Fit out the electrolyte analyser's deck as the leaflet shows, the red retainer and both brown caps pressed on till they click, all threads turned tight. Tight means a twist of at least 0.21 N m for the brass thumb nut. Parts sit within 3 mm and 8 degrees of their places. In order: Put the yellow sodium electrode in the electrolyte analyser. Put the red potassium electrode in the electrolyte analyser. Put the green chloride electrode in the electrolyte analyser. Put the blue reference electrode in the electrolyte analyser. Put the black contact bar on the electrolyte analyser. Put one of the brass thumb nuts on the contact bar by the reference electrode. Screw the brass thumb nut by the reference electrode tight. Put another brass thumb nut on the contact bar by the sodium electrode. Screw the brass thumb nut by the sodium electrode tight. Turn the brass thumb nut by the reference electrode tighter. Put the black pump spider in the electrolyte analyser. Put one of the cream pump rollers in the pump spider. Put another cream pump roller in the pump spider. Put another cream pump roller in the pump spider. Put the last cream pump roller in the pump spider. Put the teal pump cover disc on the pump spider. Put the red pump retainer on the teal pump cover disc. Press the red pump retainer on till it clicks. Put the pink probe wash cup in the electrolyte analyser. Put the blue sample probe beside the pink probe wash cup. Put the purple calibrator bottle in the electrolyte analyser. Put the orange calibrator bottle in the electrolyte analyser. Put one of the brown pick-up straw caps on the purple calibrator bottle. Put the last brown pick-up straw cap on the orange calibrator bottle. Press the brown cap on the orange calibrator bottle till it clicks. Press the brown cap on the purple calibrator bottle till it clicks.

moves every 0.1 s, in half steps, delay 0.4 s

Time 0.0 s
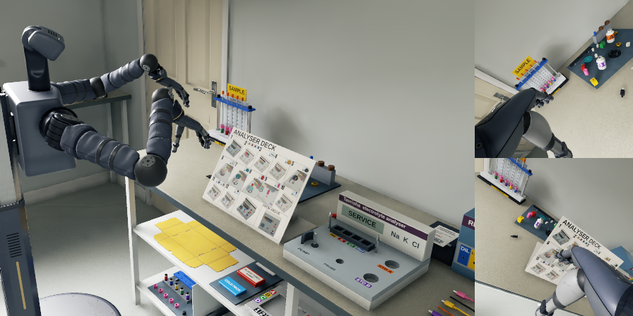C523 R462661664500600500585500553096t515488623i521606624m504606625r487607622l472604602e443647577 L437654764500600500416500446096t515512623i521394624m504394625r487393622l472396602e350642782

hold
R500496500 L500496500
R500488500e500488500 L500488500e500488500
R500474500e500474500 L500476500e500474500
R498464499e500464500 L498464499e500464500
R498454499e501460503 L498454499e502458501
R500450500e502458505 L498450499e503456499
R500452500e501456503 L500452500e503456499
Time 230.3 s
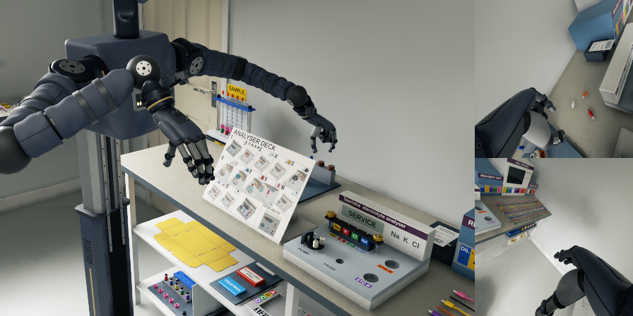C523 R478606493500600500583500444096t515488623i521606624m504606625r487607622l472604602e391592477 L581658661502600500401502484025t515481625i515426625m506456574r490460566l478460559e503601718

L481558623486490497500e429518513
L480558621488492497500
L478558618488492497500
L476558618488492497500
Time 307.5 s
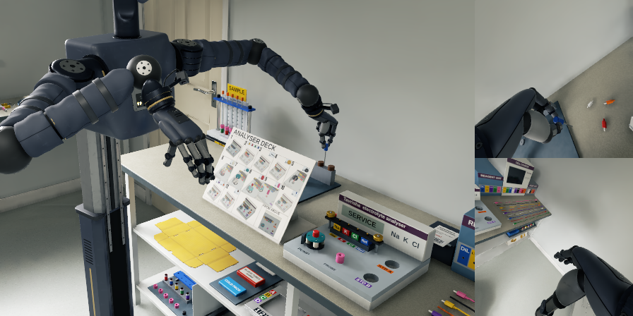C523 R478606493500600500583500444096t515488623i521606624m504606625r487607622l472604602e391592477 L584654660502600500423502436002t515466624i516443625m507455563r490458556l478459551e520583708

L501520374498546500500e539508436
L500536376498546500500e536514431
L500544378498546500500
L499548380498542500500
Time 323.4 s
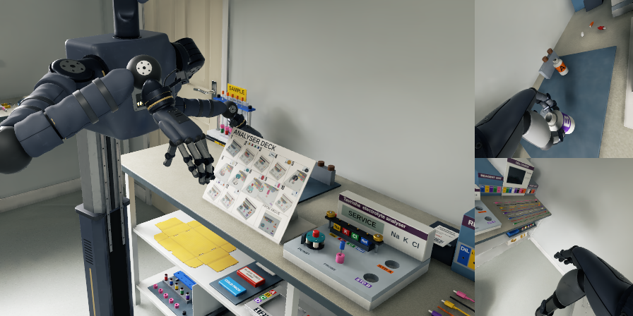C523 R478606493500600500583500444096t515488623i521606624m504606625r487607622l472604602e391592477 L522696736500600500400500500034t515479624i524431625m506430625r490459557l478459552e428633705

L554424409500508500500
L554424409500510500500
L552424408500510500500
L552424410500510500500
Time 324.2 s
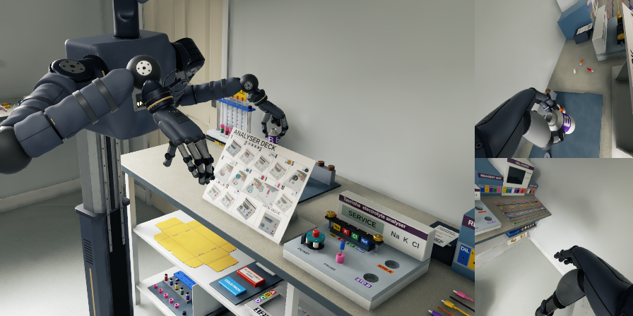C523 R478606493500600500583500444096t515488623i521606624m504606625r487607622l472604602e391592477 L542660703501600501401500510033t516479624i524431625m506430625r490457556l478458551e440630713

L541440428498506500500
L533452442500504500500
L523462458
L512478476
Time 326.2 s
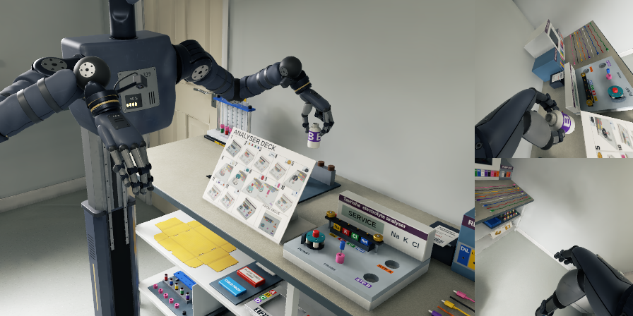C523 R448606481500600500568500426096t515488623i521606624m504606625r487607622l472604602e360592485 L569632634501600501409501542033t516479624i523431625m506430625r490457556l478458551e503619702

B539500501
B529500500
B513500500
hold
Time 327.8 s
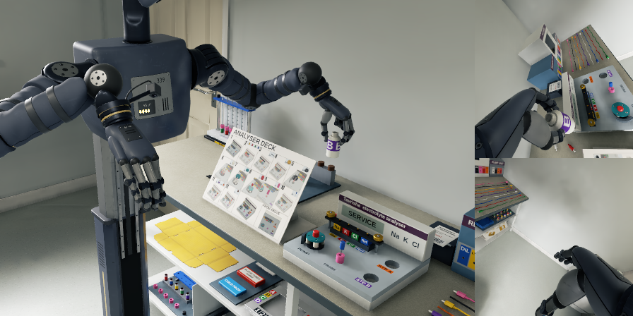C523 R458607467500600500566500425096t515488623i521606624m504606625r487607622l472604602e369592474 L581633619501600501410500544033t515479624i523431625m506430625r490457556l478458551e516620688

E589502
E593503
E575502
hold
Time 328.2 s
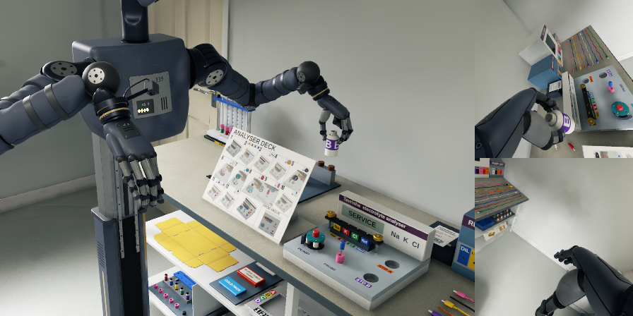C523 R458606468500600500566500425096t515488623i521606624m504606625r487607622l472604602e369592474 L581633619501600500410501544033t515479624i523431625m506430625r490457556l478458551e515620688

hold
hold
hold
hold
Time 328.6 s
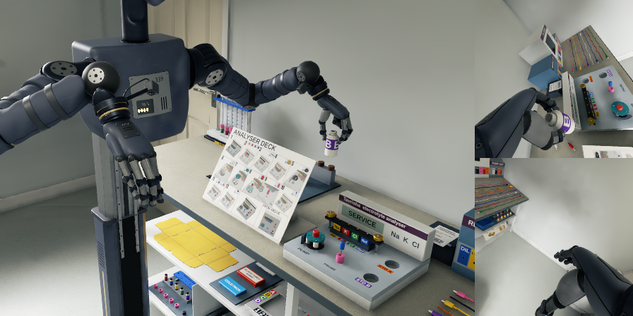C523 R458606468500600500566500425096t515488623i521606624m504606625r487607622l472604602e369592474 L581633620501600500410501544033t515479624i523431625m506430625r490457556l478458551e515620688

hold
hold
L505510482
L510524463500502500500
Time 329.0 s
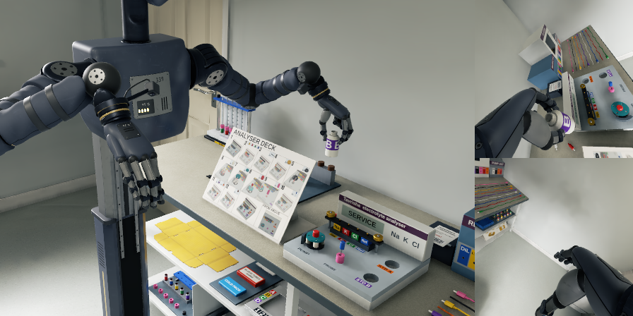C523 R458606468500600500566500425096t515488623i521606624m504606625r487607622l472604602e369592474 L581633619501600500410501544033t515479624i523431625m506430625r490457556l478458551e515620688

L516538443500504500500
L519546429500506500500
L522556414500506500500
L525562405500508500500
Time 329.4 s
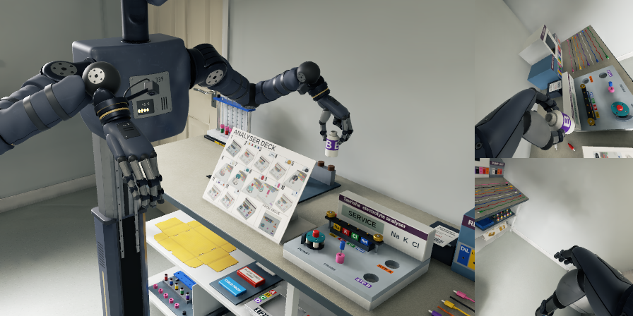C523 R458606468500600500566500425096t515488623i521606624m504606625r487607622l472604602e369592474 L581633619501600500410501544033t515479624i523431625m506430625r490457556l478458551e516619688

L524562406498508499500
L523558413499508497500e554500444
L524558411499508497500e537544425
L525562405498508499500
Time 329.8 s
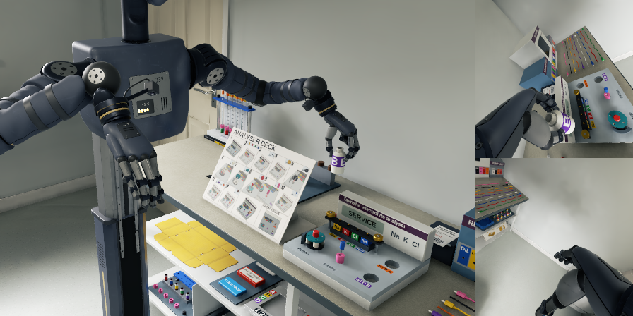C523 R458606468500600500566500425096t515488623i521606624m504606625r487607622l472604602e369592474 L585643604500600501412500547033t515479624i523431625m506430625r490457556l478458551e526615684

L526564398498510499500
L525566396498510499500
L525566396498510499500
L524566397498510499500
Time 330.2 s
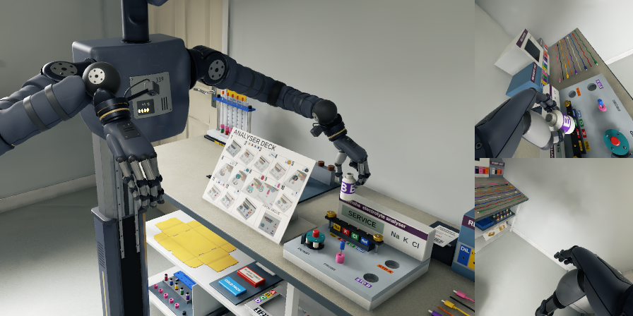C523 R458606468500600500566500425096t515488623i521606624m504606625r487607622l472604602e369592474 L590656585501600502415500552033t515479624i523431625m506430625r490457556l478458551e538614672

L523566404501508498500
L521568412501506498500
L514564429498504499500
L510556446498504499500
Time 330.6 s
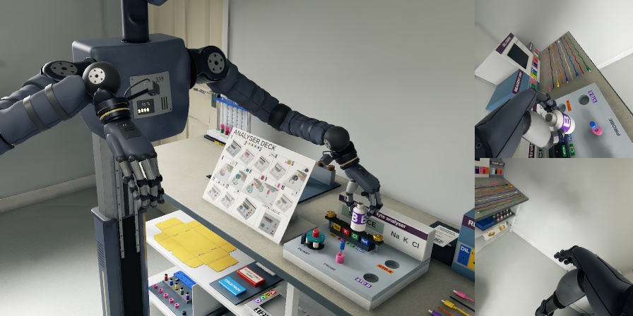C523 R458606468500600500566500425096t515488623i521606624m504606625r487607622l472604602e369592474 L596671564501600501419500558033t515479624i523431625m506430625r490457556l478458551e540629650

L505542469
L503528486
L500514496
hold
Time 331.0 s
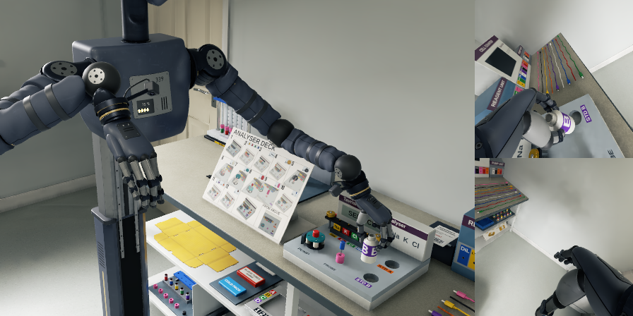C523 R458606468500600500566500425096t515488623i521606624m504606625r487607622l472604602e369592474 L601685546501600502421500562033t515479624i523431625m506430625r490457556l478458551e540635629

L499500502
hold
hold
L501500498501500498500
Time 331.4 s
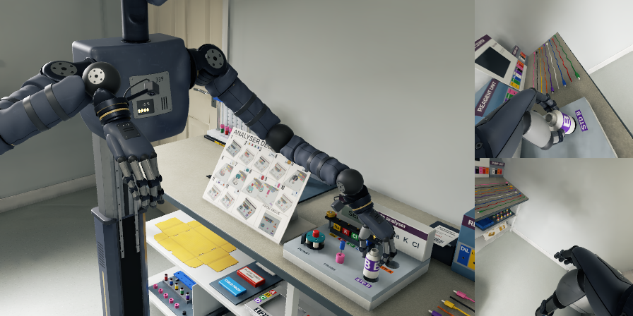C523 R458606468500600500566500425096t515488623i521606624m504606625r487607622l472604602e369592474 L602691541501600501422500563033t515479624i523431625m506430625r490457556l478458551e539636623

L504502497502500496500
L502506496
L501508498
L498510499
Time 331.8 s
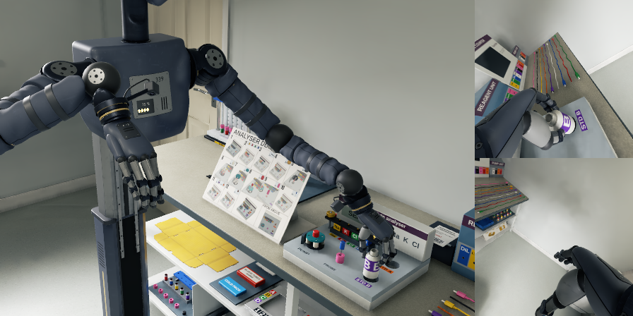C523 R458606468500600500566500425096t515488623i521606624m504606625r487607622l472604602e369592474 L602692542501600501422500563033t515479624i523431625m506430625r490457556l478458551e539636624

L499512502
L499512502
L500510500
L498510499
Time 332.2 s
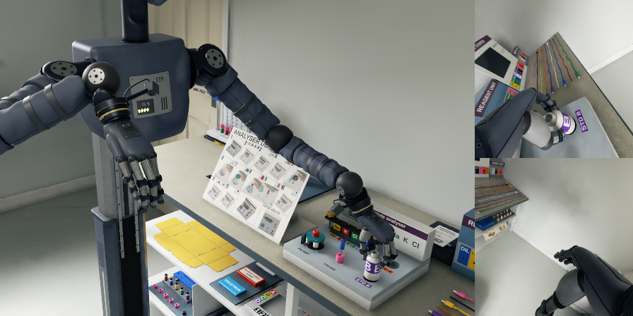C523 R458606468500600500566500425096t515488623i521606624m504606625r487607622l472604602e369592474 L602693541503600502422501563033t515479624i523431625m506430625r490457556l478458551e538636623

L500510500
L499512502
L500508500
L500506500
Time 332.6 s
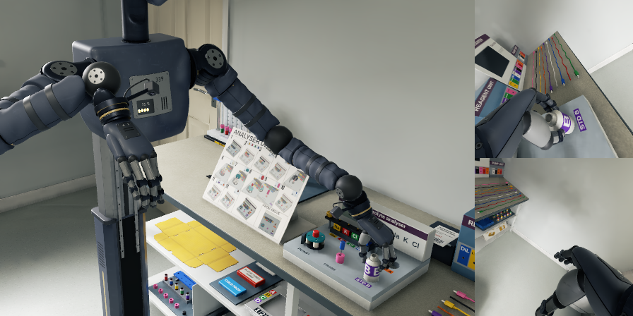C523 R458606468500600500566500425096t515488623i521606624m504606625r487607622l472604602e369592474 L602696541503600502422501563033t515479624i523431625m506430625r490457556l478458551e538637622

hold
hold
Li499508498
Lt500491498i500504499m500505498
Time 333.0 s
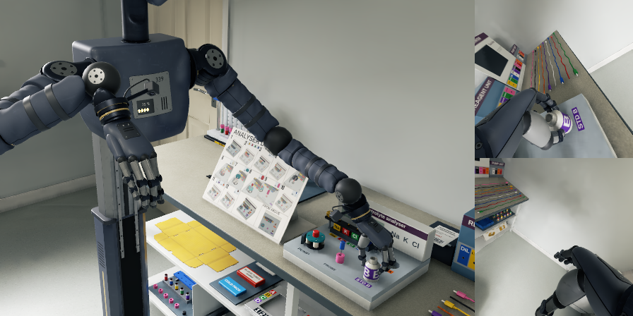C523 R458606468500600500566500425096t515488623i521606624m504606625r487607622l472604602e369592474 L602698541503600502422501563033t515479624i523431625m506430625r490457556l478458551e537637621

Lt500501500i500499500m500499500
Lt500502500i500498500m500498500
L499496502t500502500i500497500m500497500
L499484502t500503500i500496500m500497500
L499470502t500508500i500491500m500491500r500502502l500501502
L502450505t500515500i500484500m500484500r500501504l500501503
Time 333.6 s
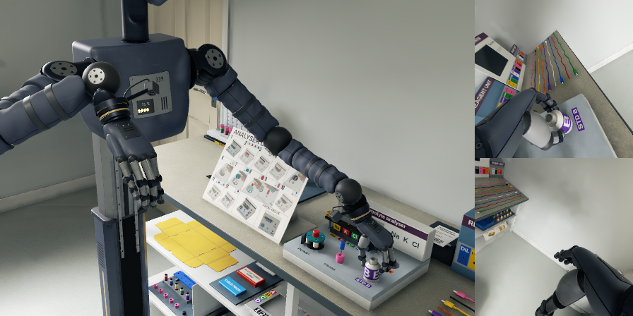C523 R458606468500600500566500425096t515488623i521606624m504606625r487607622l472604602e369592474 L602698541503600502422501563035t515480624i524430625m506429625r490457556l478458551e537637621

L503436515t500512500i500486500m500486500r500503504l501502506
L507434551i500491500r500501506l500501504
L511442591500498500500r500500504l500500503
L513456617499498502500r500500504l500500502
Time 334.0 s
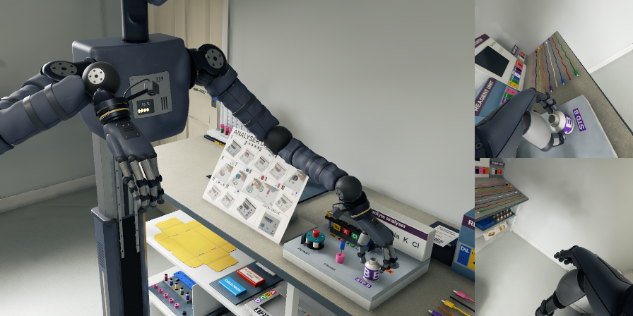C523 R458606468500600500566500425096t515488623i521606624m504606625r487607622l472604602e369592474 L602695541503600502422501563045t515484624i524425625m506424626r490457556l478458551e538637622

L513470626499498502500e505460617
L510476629499496502500r500500502
L507476630l501500501
L503478628501496503500r500500501
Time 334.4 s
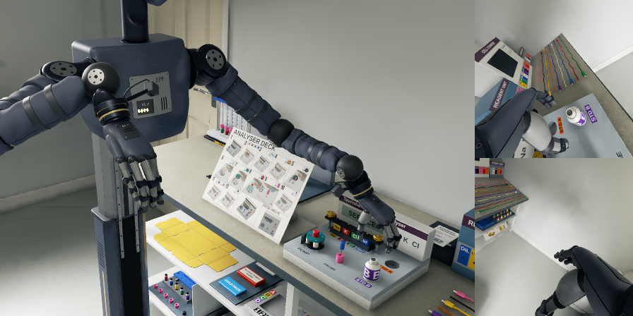C523 R458606468500600500566500425096t515488623i521606624m504606625r487607622l472604602e369592474 L604682551504600502422501562071t515496624i524411625m506411626r490459563l478460557e540633634

L501478624
L498484605500498500500l500501501
L497490584500498500500e496410561
L495496574e497418546
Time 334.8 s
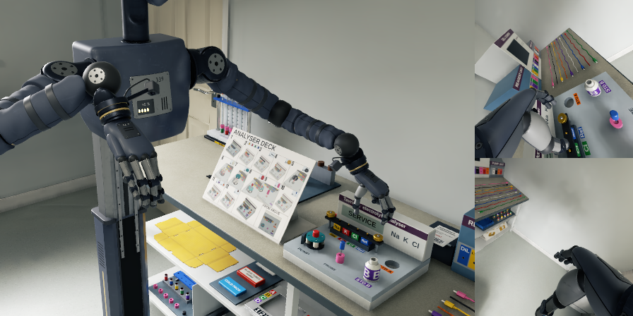C523 R458606468500600500566500425096t515488623i521606624m504606625r487607622l472604602e369592474 L606677575503600501420502560071t515497624i524410625m506411626r490459565l478460558e540623659

L496498572501498503500e478458543
L493502580e452508545
L489502591499496502500e440522546
L486502605500496500500e430522547
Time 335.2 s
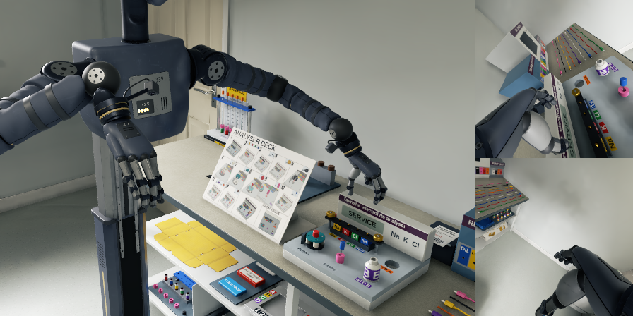C523 R458606468500600500566500425096t515488623i521606624m504606625r487607622l472604602e369592474 L605672601503600501419501559071t515497624i524410625m506411626r490460566l479461559e538606677

L484506618500496500500
L481512628502496501500e413540538
L478518628502496501500e408558525
L473524626500496500500e413554516
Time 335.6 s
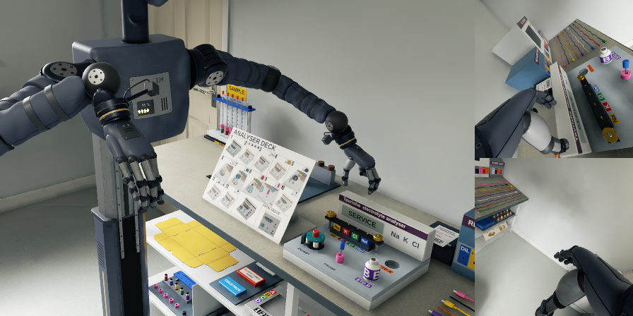C523 R458606468500600500566500425096t515488623i521606624m504606625r487607622l472604602e369592474 L604672618501600501418501558071t515497624i524410625m506411626r490460566l478461560e529603687

L470524622500496500500e422546507
R500500500 L466524622502496501500e433536503
L462524620e441522505
L460524621499498502500
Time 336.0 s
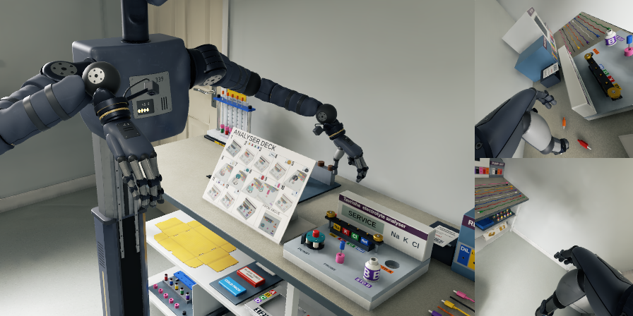C523 R458606468500600500566500425096t515488623i521606624m504606625r487607622l472604602e369592474 L600674644501600501417501555071t515497624i524410625m506411626r490460566l478461560e511611695

L458522620499496502500
L456524619
L452522619502498501500
L450524614502498501500
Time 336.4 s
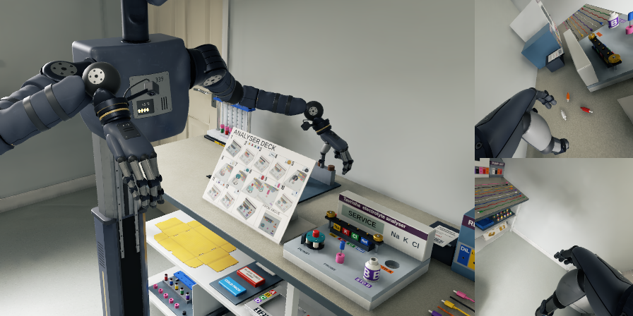C523 R458606468500600500566500425096t515488623i521606624m504606625r487607622l472604602e369592474 L593679670501600500415501553071t515497624i524410625m506411626r490460566l478461560e496619696

L452528606500496500500
L459534587
L468536567
L480534544
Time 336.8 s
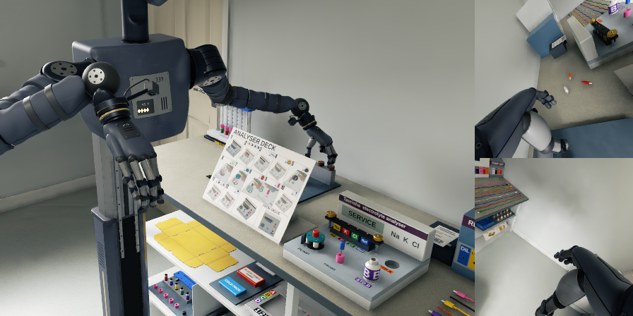C523 R458606468500600500566500425096t515488623i521606624m504606625r487607622l472604602e369592474 L583684696500600500414500551071t515497624i524410625m506411626r490460566l478461560e488620697

L489526521
L496516507
hold
hold
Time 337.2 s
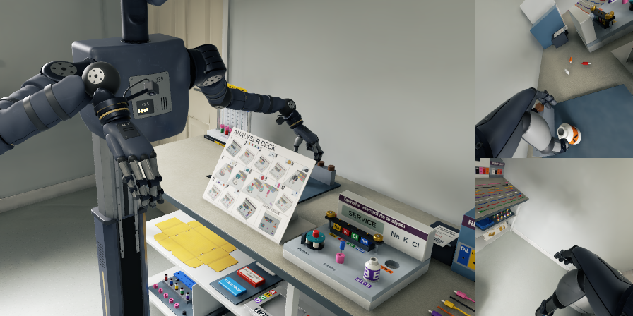C523 R458606468500600500566500425096t515488623i521606624m504606625r487607622l472604602e369592474 L574691715500600499413501549071t515497624i524410625m506411626r490460566l478461560e487623696

hold
hold
hold
L502500501
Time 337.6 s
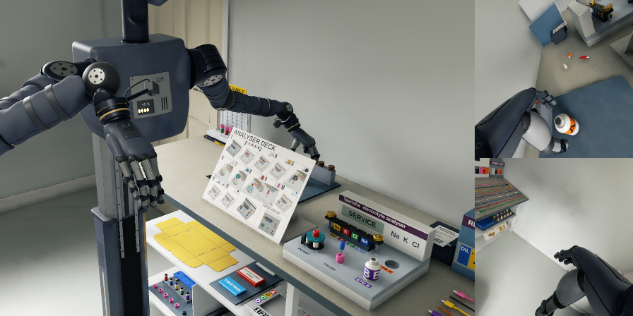C523 R458606468500600500566500425096t515488623i521606624m504606625r487607622l472604602e369592474 L573695718500600499413501549071t515497624i524410625m506411626r490460566l478461560e489624695

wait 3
L501508498t500494500i500505500m500505500
L503518499
L503526499502500501500t500494500i500505500m500505500
L503530499t500495500i500505500m500505500
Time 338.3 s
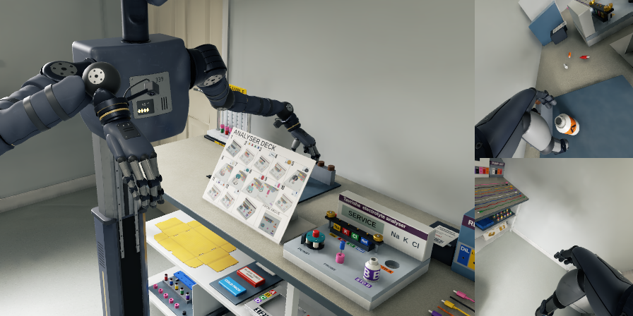C523 R458606468500600500566500425096t515488623i521606624m504606625r487607622l472604602e369592474 L573695718500600500413500549071t515497624i524410625m506411626r490460566l478461560e489624695

L500530500t500495500i500505500m500505500
L498526499i500505500m500505500
L498518499t500496500i500505500m500505500
L500512500t500496500i500505500m500506500
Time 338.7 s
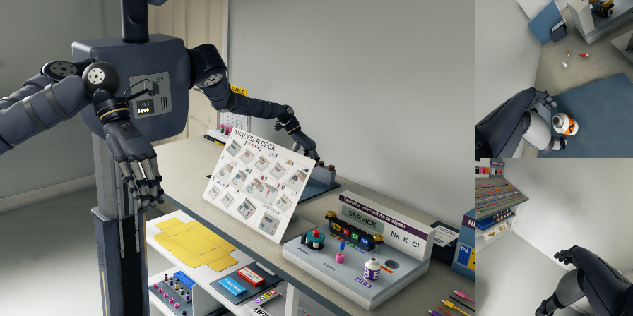C523 R458606468500600500566500425096t515488623i521606624m504606625r487607622l472604602e369592474 L574698718500600500413500549061t515491624i524415625m506415626r490460566l478461560e491625693

Lt500496500i500505500m500506500
L500502500t500496500i500505500m500506500
Lt500496500i500505500m500506500
Lt500496500i500505500m500506500
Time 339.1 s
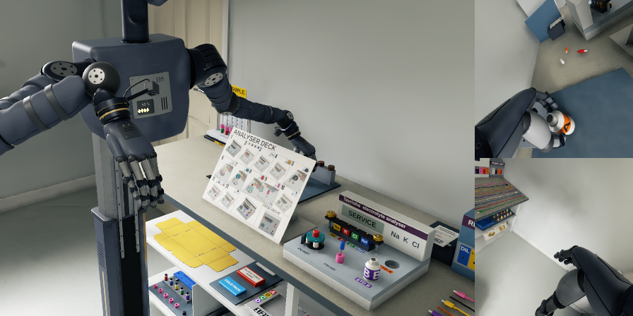C523 R458606468500600500566500425096t515488623i521606624m504606625r487607622l472604602e369592474 L574704718500600500413500549048t515485624i524422625m506422626r490460566l478461560e494627691

Lt499501500i500505500m500501500
Li500505500m500500499
Lt500498500i500501500m500503499
Lt501488498i500503499m500507498r500500499l501500499
